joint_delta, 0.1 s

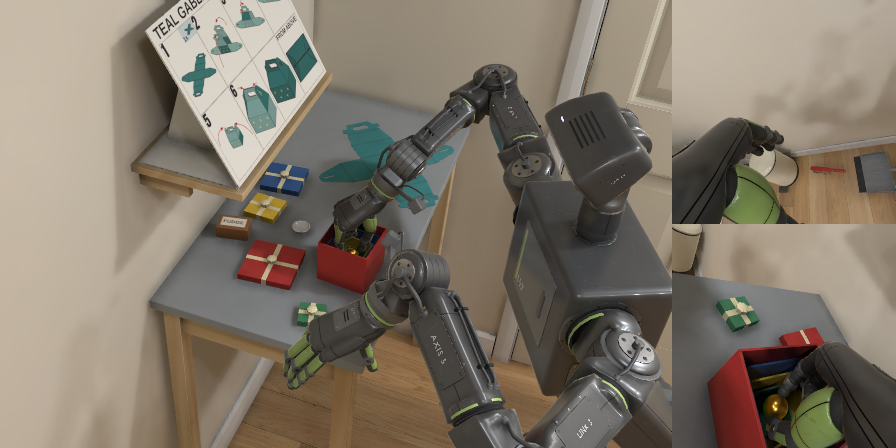R joints 60 94 -69 139 60 -53 40, 357 -309 910, 1 -3 -100, 97 25 0, 12, tips 15 28 124, 15 66 125, 7 45 63, -10 43 56, -22 41 51. L joints 106 48 -73 117 78 -97 66, 453 168 1114, 0 0 -100, -100 0 0, 96, tips 15 12 123, 21 -106 124, 4 -106 125, -13 -107 122, -28 -104 102. Torso joints 379. Base. Camera 573 978 2086, -11 -75 -65, -99 10 5

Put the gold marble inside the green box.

R500500500500500500500503t500497500i500502500m500500500r500500500l500500500
